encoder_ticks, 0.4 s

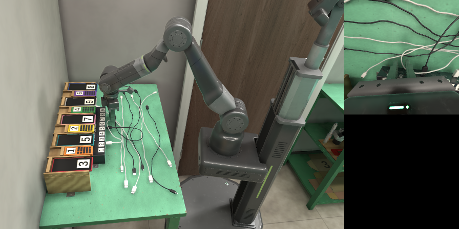R joints -1 47 79 0 55 -25, 605 -58 35, -1 0 -100, -43 90 0, 19. Torso joints 357. Camera 335 989 895, -1 -79 -61, -99 -7 11
2039,2581,2942,2049,2672,1767,19,357

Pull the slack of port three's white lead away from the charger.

2038,2593,2949,2048,2648,1769,2,357
